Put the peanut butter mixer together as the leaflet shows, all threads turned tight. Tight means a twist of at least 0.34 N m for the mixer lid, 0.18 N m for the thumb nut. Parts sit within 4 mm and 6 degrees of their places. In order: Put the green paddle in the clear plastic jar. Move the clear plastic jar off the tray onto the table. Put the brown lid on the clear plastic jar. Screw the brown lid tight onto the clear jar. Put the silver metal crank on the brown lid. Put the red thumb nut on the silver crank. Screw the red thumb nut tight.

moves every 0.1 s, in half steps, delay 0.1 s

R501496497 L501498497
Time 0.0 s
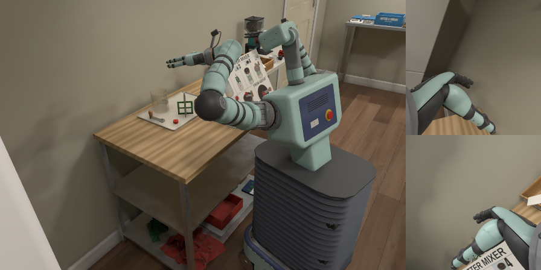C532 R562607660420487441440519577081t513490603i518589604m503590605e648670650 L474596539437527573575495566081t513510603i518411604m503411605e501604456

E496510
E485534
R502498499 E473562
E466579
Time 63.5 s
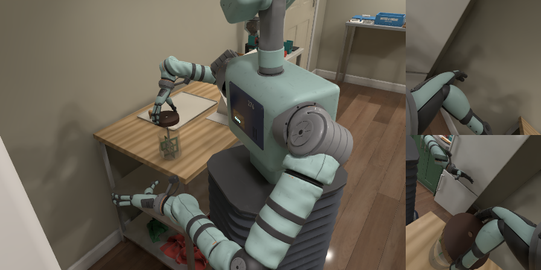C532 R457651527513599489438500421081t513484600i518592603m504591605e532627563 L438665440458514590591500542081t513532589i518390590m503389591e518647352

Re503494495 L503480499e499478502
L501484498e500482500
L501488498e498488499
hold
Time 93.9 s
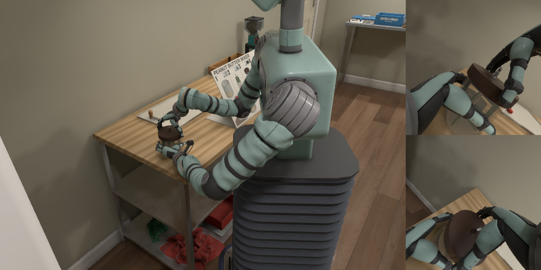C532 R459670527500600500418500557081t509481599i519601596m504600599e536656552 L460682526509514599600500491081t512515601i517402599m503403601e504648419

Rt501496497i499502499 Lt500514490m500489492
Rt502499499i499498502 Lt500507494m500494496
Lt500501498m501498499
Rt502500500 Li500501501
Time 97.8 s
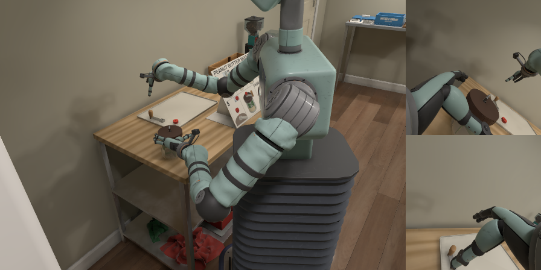C532 R431646592462591519487474596081t514490603i520590604m506590605e521639570 L464662511503514599600500497081t513530591i517392592m504391592e500645397

hold
hold
R490508506502494492500t500510501i500496501m500496500
R476522514506486483500t500515501i500491501m500490500
R460540526510476470500t500515501i500488501m500488500
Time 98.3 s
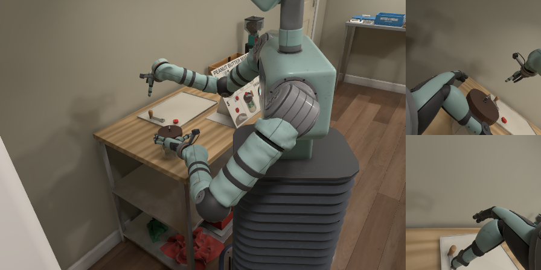C532 R430647594466592519482474595080t513495604i520587605m505588605e519636571 L464662511503514599600500497081t513530591i517392592m504391592e500645397

R449554535512466458500t500513500i500488500m500488500
R458560539512456451500t500506500i500489500m500488500
R477558539511448449500t500506500i500490500m500489500
R499550533509444453500t500505500i500499500m500498500
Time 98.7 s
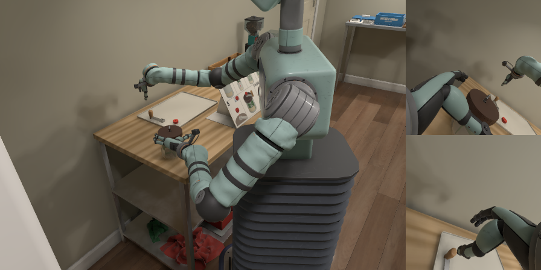C532 R421659600488597521455476586053t513508604i520573605m505574605e513628574 L464662511503514599600499497081t513530591i517392592m504391592e500645397

R516542527504444456500t500515499i500496500m500496500
R522542522502454464500t500501500i500499500m500499500
R517540513500466472500t500508499i500493499m500493499
R510532505500480484500t500495500i500499500m500499500
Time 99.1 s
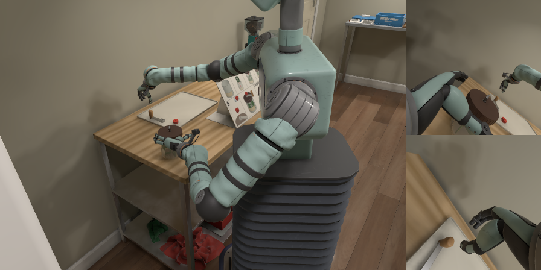C532 R424671608513596526418496558039t513516604i520568606m505568605e512622578 L465662511503514599600500497081t513530591i517392592m504391592e500645396

R504524500
R503514498500498500500
R503506498
hold
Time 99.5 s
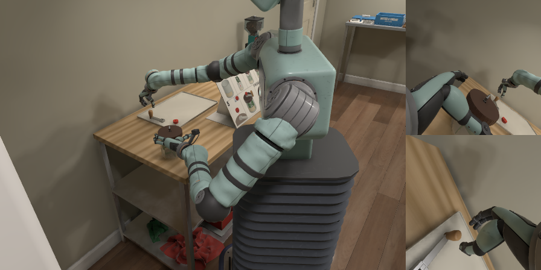C532 R425677608516595526415500552041t513513604i520566606m505567605e511623577 L464662511503514599600499497081t513530591i517392592m504391592e500645396

R502496496500500500500
hold
R501496497
hold
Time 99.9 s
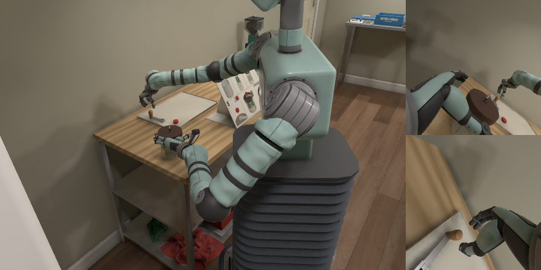C532 R425677608516595526415500552041t513513604i520567606m505567605e511623577 L464662511503514599600500497081t513530591i517392592m504391592e500645397

hold
hold
R502510499500506500500
R502526499500510500500
R502536499500508500500
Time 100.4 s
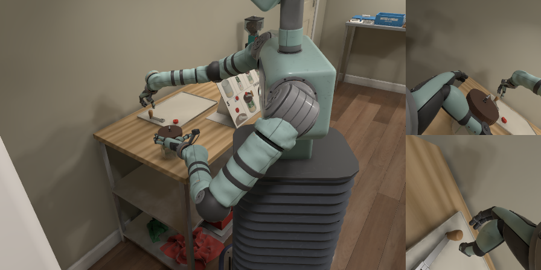C532 R425679608517595526416500555041t513513604i520567606m505567605e509624575 L464662511503514599600500497081t513530591i517392592m504391592e500645397

R502538499
R502528499
R503518498
R503510498
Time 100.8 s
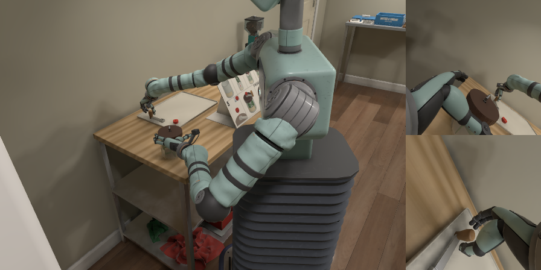C532 R425687609518595525418500557041t513513604i520567606m505567605e507625571 L464662511503514599600499497081t513530591i517392592m504391592e500645397

R503504498
hold
hold
R501496497
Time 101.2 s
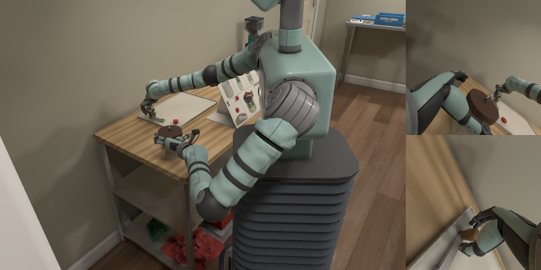C532 R425689609518595525418500557041t513513604i520567606m505567605e507625571 L464662511503514599600500497081t513530591i517392592m504391592e500645397

hold
hold
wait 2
Rt500503500i500497500m500497500
Rt500508500i500491500m500492500
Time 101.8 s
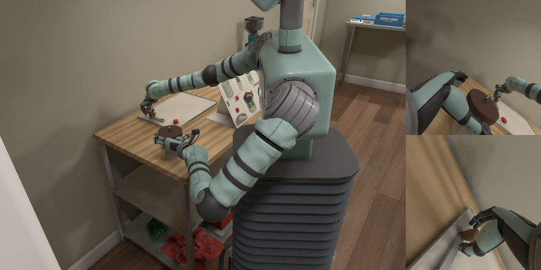C532 R425689609517595525418500557040t513513604i520566606m505566605e506625570 L464662511503514599600500497081t513530591i517392592m504391592e500645397

Rt500512500i500488500m500488500
Rt500506500i500494500m500494500
Rt500507499i500496499m500496499
Rt501517495i499491497m500492497
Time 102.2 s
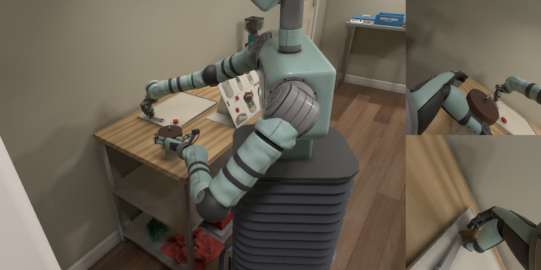C532 R425689609517595525418500557021t513522604i520556605m505557605e506625570 L464662511503514599600500497081t513530591i517392592m504391592e500645397

Rt503527489i498486495m499487494
Rt503526489i498486495m499488495
R503492498i498485495m500488495
R503478498
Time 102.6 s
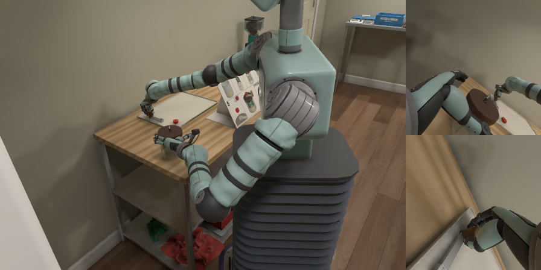C532 R425689609517595525418500557015t513527603i520555605m504554604e506625570 L464662511503514599600499497081t513530591i517392592m504391592e500645397

R503462493t502523490
R500448481498498504500t502522491i498487496m499490496e517492525
R496440463495494508500t502519493i498489497m499491497
R490446436490488511500t501517494i499490497m499492497
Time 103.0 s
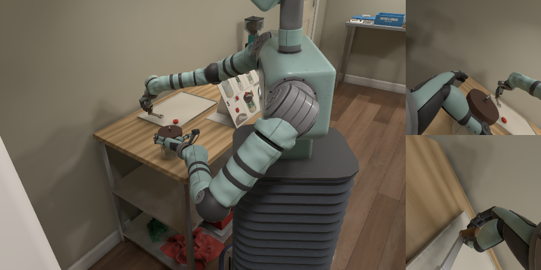C532 R424679605514596524416499555015t513526604i520554605m505554604e511624576 L464662511503514599600500497081t513530591i517392592m504391592e500645397

R485458413486484515500t501515495i499491497m500493498
R482464401485482518500t501514495
R481466399485480521500t501513496i498493498m500494498
R482468396486478520500t501512496m500495498
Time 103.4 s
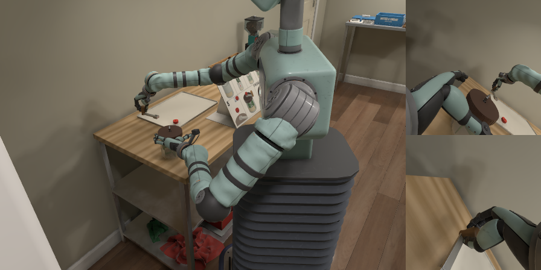C532 R420673587501599516411493545016t513526604i520554605m505554605e514627577 L464662511503514599600500497081t513530591i517392592m504391592e500645396

R485468397488478519500e503510493
R489466397490478518500i499493498
R496464397493474516500t501513496m500494498
R506464398498472513500t501515495i499492497
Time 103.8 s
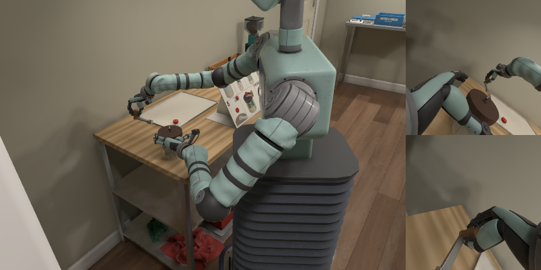C532 R416666565485599507406484531016t513526604i520554605m505554605e516630576 L464662511503514599600500497081t513530591i517392592m504391592e500645397

R516462399503468510500t502517494i499490497m499492497
R530458403510466505500
R542458407516464500500
R555458413521460492500e492484510
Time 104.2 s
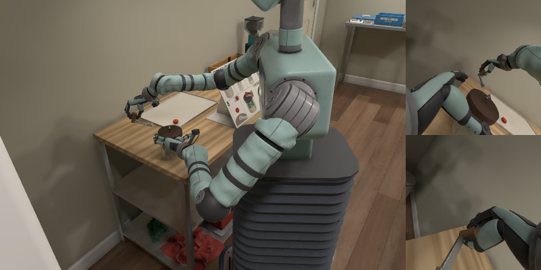C532 R421658544478597508403477506015t513526604i520553605m505554604e517632575 L464662511503514599600500497081t513530591i517392592m504391592e500645397

R564458420525460487500e483476510
R567458425527460484500t502516495i498491498
R565460430526462482500
R556468441522468482500t501515496i498492498m500494498
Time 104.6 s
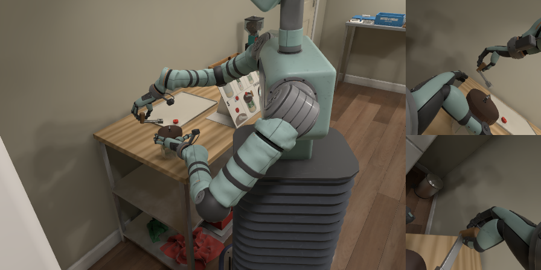C532 R434650527482596520404488474015t513526604i520553605m505554604e515628576 L464662511503514599600500497081t513530591i517392592m504391592e500645397

R541478456517476485500t501514496i499492497
R527494475511486491500t501513496i499493497m501495498
R513508487504494495500t501511497i499494498m501496499
R506510494t501510497
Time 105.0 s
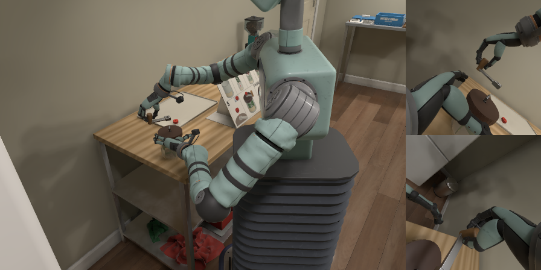C532 R442647519486595528409499459016t513525604i520553605m505554605e510625575 L464662511503514599600500497081t513530591i517392592m504391592e500645397

R502506499
hold
R502498499
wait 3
R501508502499502494500
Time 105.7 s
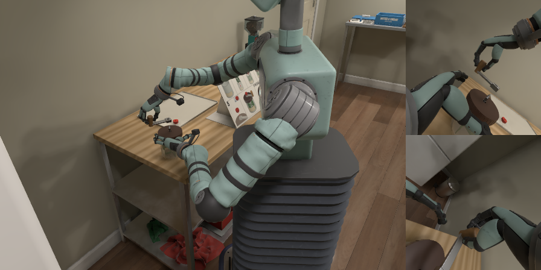C532 R442649519487595528409500459016t513525604i520554605m506554605e511626574 L464662511503514599600500497081t513530591i517392592m504391592e500645397

R501520502496504489500
R501522502496506489500
R501520502495506491500
R500516500
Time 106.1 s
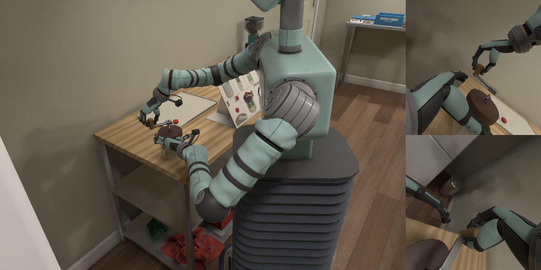C532 R442654520495597526408505462016t513525604i520554605m506554605e511627573 L464662511503514599600499497081t513530591i517392592m504391592e500645397

R502512499
R502512499
R503512498
R503512498
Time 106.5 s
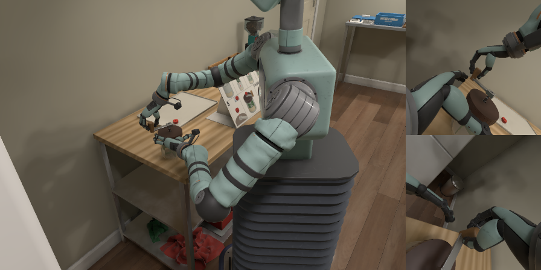C532 R442657520496597525408506462016t513525604i520554605m506554605e512628573 L464662511503514599600500497081t513530591i517392592m504391592e500645397

R502512499
R502508499
R502504499
R502502499t501511497m499494497
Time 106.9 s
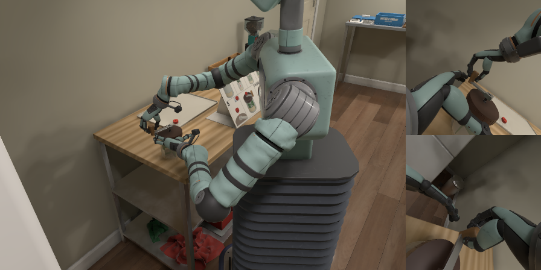C532 R442660520496597525408506462016t513526604i520554605m506555605e513629573 L464662511503514599600500497081t513530591i517392592m504391592e500645397

hold
Ri499493498
Rt502512497
Rt502513496i499492497m500493497
